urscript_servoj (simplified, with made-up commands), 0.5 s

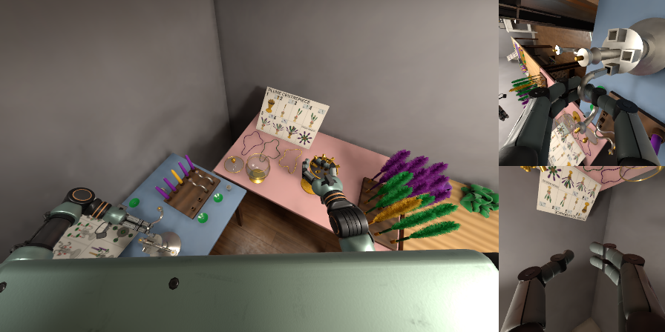R joints -36 12 136 0 -24 -90, 451 -242 1177, 97 8 -25, -12 98 -17, 23, tips 0 -20 145, 12 20 147, -12 20 147. L joints -13 51 76 95 -96 -129, 276 403 994, -24 -71 -66, 26 61 -75, 3, tips 0 11 144, 12 -9 146, -12 -9 146. Torso joints 936. Base. Camera 121 0 1683, 54 -1 -84, -2 -100 0
right: servoj([-0.6251, 0.2083, 2.3744, 0.0023, -0.4235, -1.5729])
right: rq_move(208)
right: set_thumb([0.000, -0.020, 0.145])
right: set_index([0.012, 0.020, 0.147])
right: set_middle([-0.012, 0.020, 0.147])
left: servoj([-0.2199, 0.8856, 1.3272, 1.6503, -1.6841, -2.2454])
left: rq_move(249)
left: set_thumb([0.000, 0.011, 0.144])
left: set_index([0.012, -0.009, 0.146])
left: set_middle([-0.012, -0.009, 0.146])
set_torso([0.936])
set_base([0.000, 0.000, 0.0000])

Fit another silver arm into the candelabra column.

right: rq_move(207)
right: set_thumb([0.000, -0.021, 0.145])
left: servoj([-0.2121, 0.8775, 1.3220, 1.6338, -1.6889, -2.2493])
left: rq_move(255)
left: set_thumb([0.000, -0.011, 0.133])
left: set_index([0.012, 0.009, 0.138])
left: set_middle([-0.012, 0.009, 0.138])
set_base([0.000, 0.000, -0.0003])
